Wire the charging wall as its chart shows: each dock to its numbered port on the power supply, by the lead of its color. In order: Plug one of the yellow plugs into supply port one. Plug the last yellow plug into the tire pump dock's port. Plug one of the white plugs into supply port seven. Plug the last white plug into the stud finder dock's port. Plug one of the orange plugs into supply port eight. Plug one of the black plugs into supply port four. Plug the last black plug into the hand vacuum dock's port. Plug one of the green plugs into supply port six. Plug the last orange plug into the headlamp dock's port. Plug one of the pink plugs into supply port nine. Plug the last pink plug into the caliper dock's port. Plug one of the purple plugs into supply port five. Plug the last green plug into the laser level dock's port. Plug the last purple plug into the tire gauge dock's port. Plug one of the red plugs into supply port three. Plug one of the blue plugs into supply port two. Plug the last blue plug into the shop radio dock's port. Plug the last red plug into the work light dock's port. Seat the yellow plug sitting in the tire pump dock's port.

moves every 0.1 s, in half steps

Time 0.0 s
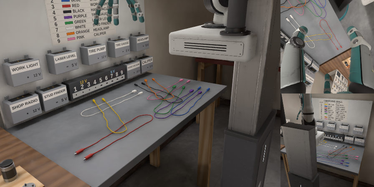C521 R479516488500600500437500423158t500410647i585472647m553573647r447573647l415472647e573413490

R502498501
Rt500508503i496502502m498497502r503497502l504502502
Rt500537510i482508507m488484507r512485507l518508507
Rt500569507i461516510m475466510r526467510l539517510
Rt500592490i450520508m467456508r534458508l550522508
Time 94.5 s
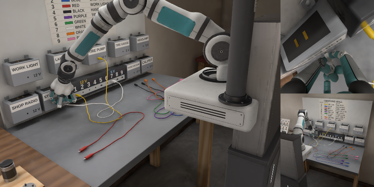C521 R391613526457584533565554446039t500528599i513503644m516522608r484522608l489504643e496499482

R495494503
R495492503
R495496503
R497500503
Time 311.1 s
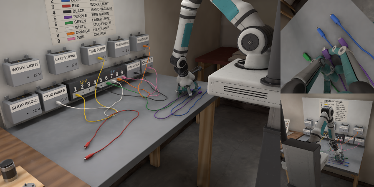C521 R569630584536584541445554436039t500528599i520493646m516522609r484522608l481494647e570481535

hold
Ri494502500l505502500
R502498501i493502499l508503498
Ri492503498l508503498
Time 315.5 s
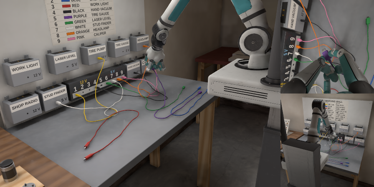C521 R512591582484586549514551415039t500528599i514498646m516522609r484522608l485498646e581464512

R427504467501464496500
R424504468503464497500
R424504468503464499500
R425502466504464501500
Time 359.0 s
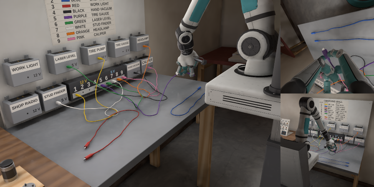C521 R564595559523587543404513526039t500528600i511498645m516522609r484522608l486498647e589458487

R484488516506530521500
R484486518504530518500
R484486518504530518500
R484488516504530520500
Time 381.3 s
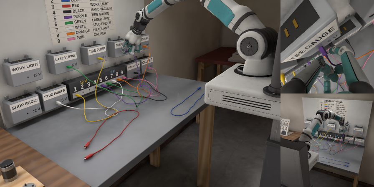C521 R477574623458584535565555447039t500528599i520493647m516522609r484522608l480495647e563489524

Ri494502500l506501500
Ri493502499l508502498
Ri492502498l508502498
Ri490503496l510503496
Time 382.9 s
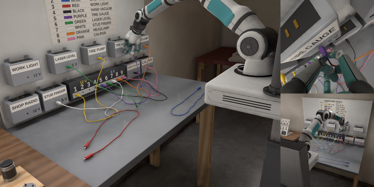C521 R476574623458584534565554447039t500528599i509500644m516522609r484522608l491502643e562490524

R490492505
R492494506
R492494506i492495497l505495498
R491494508l505494499
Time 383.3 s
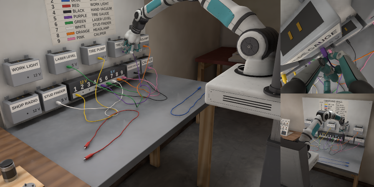C521 R476573623458584534565554446039t500528600i509504643m516522609r484522608l491505642e562491525

R491496508i493494498
R492498506i494492498l504492500
R492496506i495492499l504491500
R489492507
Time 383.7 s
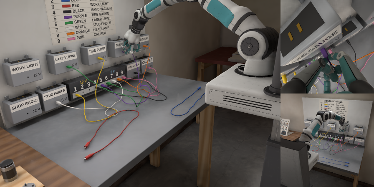C521 R475573624458584534565554446039t500528600i508506642m516522609r484522608l491506642e561492525

hold
R489494507
hold
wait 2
Ri506498501l494498500
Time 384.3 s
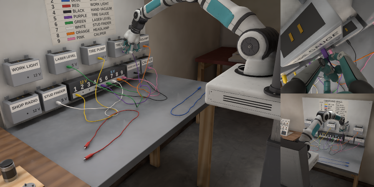C521 R475573624458584534565554446039t500528600i509507642m516522609r484522608l491508642e561492526

hold
Ri506497501
Ri504493501l495495500
Ri503491501l495495500
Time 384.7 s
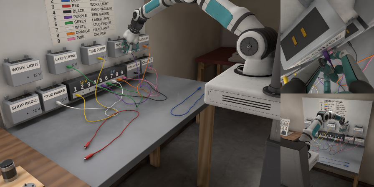C521 R473573625458584535565555447039t500528599i514507642m516522609r484522608l485506641e561493526

Ri504492500l494497501
Ri507498501l491498503
Ri506498503l496496504
R502498501i503497503l500494503
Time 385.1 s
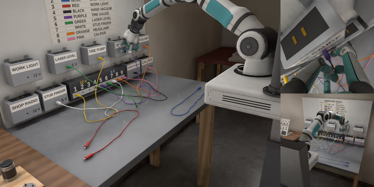C521 R473573625458584535565555447039t500528600i520500643m516522609r484522608l478502643e561493526

Ri499496502l503494502
Ri498496502l503495502
hold
Ri499498501l501498501
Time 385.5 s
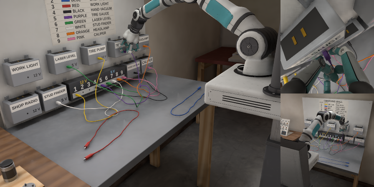C521 R473573625458584535565555447039t500528599i520495647m516522609r484522608l480495646e561493526

hold
R503498497
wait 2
R503496499
hold
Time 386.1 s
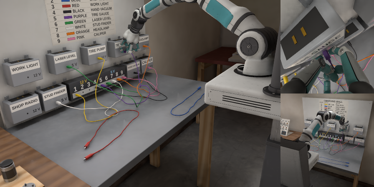C521 R473573625458584535565555447039t500528600i519494647m516522609r484522608l481494646e561493526

hold
R509486492
R518472485
R531462477
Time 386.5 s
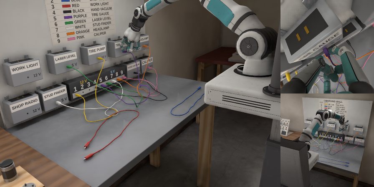C521 R476569623458584535565555447039t500528599i519494647m516522609r484522608l481494646e562489524

R541462467
R546466463
R549474461
R540480469
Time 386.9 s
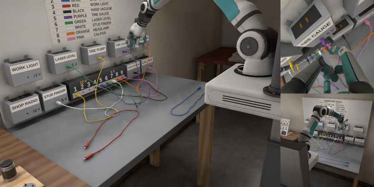C521 R486562615457583535564555447039t500528600i519494647m516522609r484522608l481494646e570478516

R528486478
R514494490
R505496497
hold
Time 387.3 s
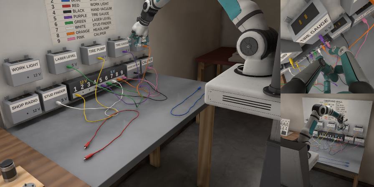C521 R488561613458584535565555447039t500528599i519494647m516522609r484522608l481494646e572475514

hold
Rt500491528i501500482l499499482
Rt500476544i506498463l494498463
Rt500473541
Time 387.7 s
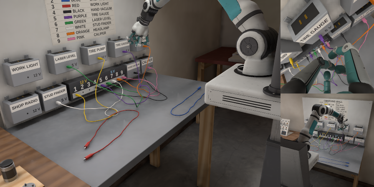C521 R488561613458584535565555447030t500516633i518494622m516522609r484522608l482494622e572475514

Rt500482520
Rt500493506i504499493l496499493
Rt500496503i502499497l498499498
hold
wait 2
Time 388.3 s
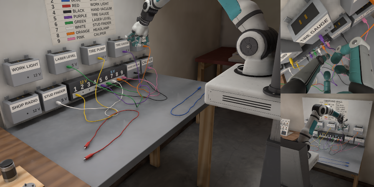C521 R488561613458584535565555447020t500500646i525492608m516522609r484522608l475492609e572475514

Rm497496502r503496502
hold
Rm497496502r503496502
Rm497496502r503496502
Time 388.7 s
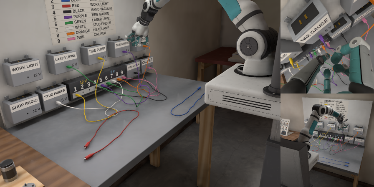C521 R488561613458584535565555447014t500500646i525492608m513518611r487518611l475492609e572475514

Rm497496502r503496502
Rm497496501r504496501
Rm497496501r504496501
Rm498497502r503497502
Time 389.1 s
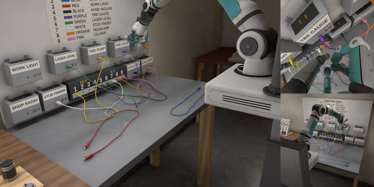C521 R488561613458584535565555447006t500500646i525492608m510513613r491513613l475492609e572475514

Rm498498503r501498503
Rm499499503r500499504
Rm500500504r499500504
Rm500501504r499501504
R505498497501498498500m501501504r499501504
R514498490501492496500m501501504r499501504
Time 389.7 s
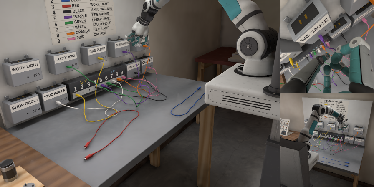C521 R488561613458584535565554447005t500500646i525492608m509513619r490513619l475492609e572475514

R526498479500486494500m501501504r500501504
R542496470499480489500m501501504r499501504
R551496462500476487500m501501504r499501504
R553496461500474487500m501501504r499501504
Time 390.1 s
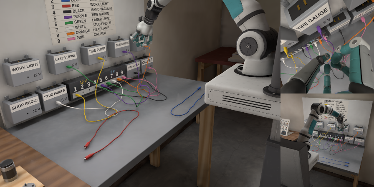C521 R496561607460587529576549458007t500500646i525492608m510514624r489514624l475492609e576471510

R550498464499476489500m501502504r499502504
R539498471501480492500m501502504r499502504
R528498478499486496500m501502504r499502504
R515498488499492497500m501502504r499502504
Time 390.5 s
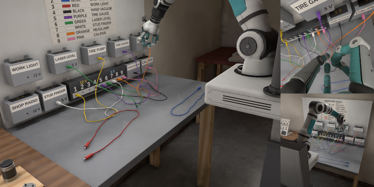C521 R504561600461589524584545469010t500500646i525492608m511516628r488516628l475492609e581467506

Rm501502504r499502504
Rm502502504r499502504
Rm502502504r498502504
R503498499m502502504r498502504
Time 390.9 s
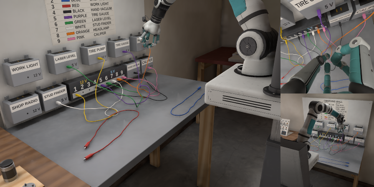C521 R505561600461589522585544471015t500500646i525492608m514519634r487519634l475492609e581467506

Rm502502504r498502504 B500505500
Rm502502503r498502503 B500515500
Rm502503503r498502503 B500525500
Rm502503503r498503503 B500535500
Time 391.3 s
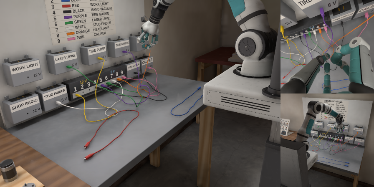C521 R502561596461589522585544471019t500500646i525492608m516521638r484521638l475492609e577467502

Rm502503503r498503503 B500544500
Rm501502503r498503503 B500551499
Rm501502503r498502503 B500556499
Rm501502503r498502503 B500561500
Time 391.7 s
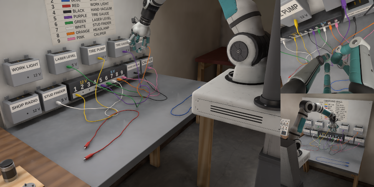C521 R488561578461589522585544471024t500500646i525492608m518524642r482524641l475492609e564467485

Rm502503503r498503503 B500564500
Rm502503503r498503503 B500565500
Rm502503503r498503503 B500564500
Rm502503502r498503502 B500562500
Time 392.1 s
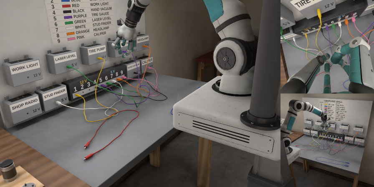C521 R469561556461589523585544471030t500500646i525492608m520528645r479528645l475492609e546467463

B500558499
B500553499
B500546500
B500537500
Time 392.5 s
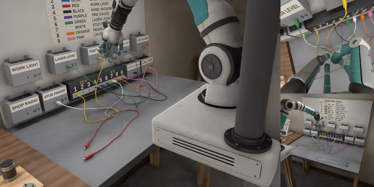C521 R454561537461589523585544471033t500500646i525492608m521529646r478529646l475492609e531467444

B500528500
B500519500
B500509500
hold
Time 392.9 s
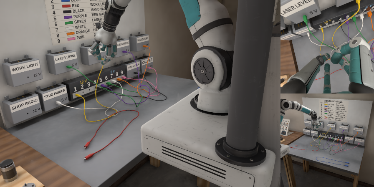C521 R449561531461589523585544471033t500500646i525492608m521529646r478530646l475492609e525467437

hold
hold
hold
hold
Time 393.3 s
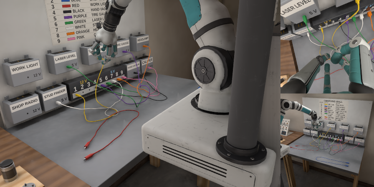C521 R449561531461589523585544471033t500500646i525492608m521529646r478530646l475492609e525467437

hold
hold
R501502485499492497500
R499508470499482496500
